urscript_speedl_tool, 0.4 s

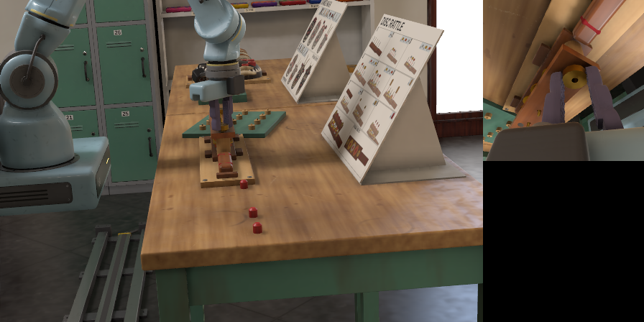R -49 318 1586, 0 100 0, -67 0 -74, 23. Base. Camera 405, -1 25 97, 100 6 0

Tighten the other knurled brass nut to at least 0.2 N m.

speedl(in_tool([0.022, 0.011, 0.000, 0.00, -0.01, 2.19]), a=5)
rq_move(255)
set_base([0.000, 0.000, 0.000])
